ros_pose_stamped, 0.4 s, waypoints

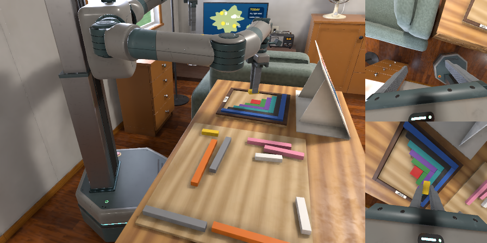R 648 -159 116, -1 -1 -100, 4 -100 1, 21. L 433 360 293, 0 0 -100, 0 -100 0, 128. Base. Camera 276 -1203 595, 5 86 -51, 100 -7 -3
right_pose: {position: {x: 0.6477, y: -0.1588, z: 0.1157}, orientation: {x: 1.000, y: 0.018, z: -0.004, w: 0.005}}
right_gripper: {position: 0.0211}
left_pose: {position: {x: 0.4330, y: 0.3605, z: 0.2928}, orientation: {x: -1.000, y: 0.000, z: 0.001, w: 0.001}}
left_gripper: {position: 0.1280}
base: {forward: 0.0000, left: 0.0000, turn_left: 0.000}

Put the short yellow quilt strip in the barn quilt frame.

right_pose: {position: {x: 0.6953, y: -0.0641, z: 0.1077}, orientation: {x: 0.974, y: -0.227, z: 0.001, w: 0.004}}
right_gripper: {position: 0.0181}
left_pose: {position: {x: 0.4330, y: 0.3607, z: 0.2929}, orientation: {x: -1.000, y: 0.000, z: 0.000, w: 0.001}}
base: {forward: 0.0001, left: 0.0000, turn_left: 0.000}
